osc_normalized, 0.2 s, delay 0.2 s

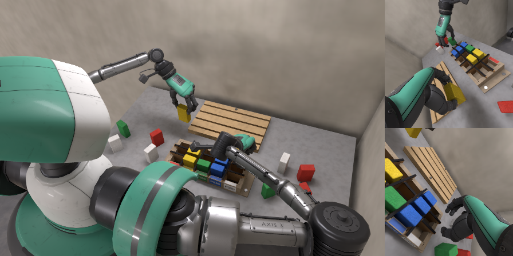R 406 -246 109, 6 -27 -96, 99 14 2, 37, tips 14 21 124, 24 73 125, 6 73 125, -10 40 64, -22 39 59. L 524 28 150, 0 1 -100, 12 99 1, 40, tips 15 -19 124, 23 -74 125, 6 -74 125, -10 -40 59, -21 -40 54. Base. Camera -146 -391 882, 59 34 -73, 42 -90 -8

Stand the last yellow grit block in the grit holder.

[0.108, -0.301, -0.019, 0.092, 0.042, 0.091, 0.23, 0.000, 0.000, 0.000, 0.000, 0.000, 0.000, 0.000, 0.000, 0.000, 0.000, 0.000, 0.000, 0.000, 0.000, 0.000, -0.200, -0.204, -0.022, 0.002, 0.003, 0.066, 0.46, 0.000, 0.000, 0.000, 0.000, 0.000, 0.000, 0.000, 0.000, 0.000, 0.000, 0.000, 0.000, 0.000, 0.000, 0.000, 0.000, 0.000, 0.000]
